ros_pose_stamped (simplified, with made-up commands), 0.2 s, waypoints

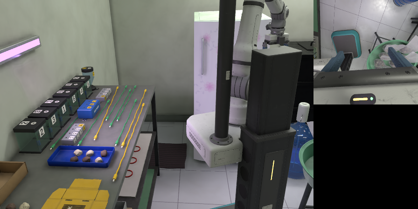R 323 -353 1103, 0 0 -100, 0 -100 0, 110. Base. Camera -942 611 1518, 89 -22 -41, -26 -96 -5
pose: {position: {x: 0.3234, y: -0.3525, z: 1.1028}, orientation: {x: -1.000, y: 0.000, z: 0.000, w: 0.002}}
gripper: {position: 0.1100}
base: {forward: 0.0000, left: 0.0000, turn_left: 0.000}

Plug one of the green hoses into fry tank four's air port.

pose: {position: {x: 0.3229, y: -0.3521, z: 1.1032}, orientation: {x: -1.000, y: 0.000, z: 0.000, w: 0.000}}
base: {forward: 0.0758, left: 0.0000, turn_left: 0.000}
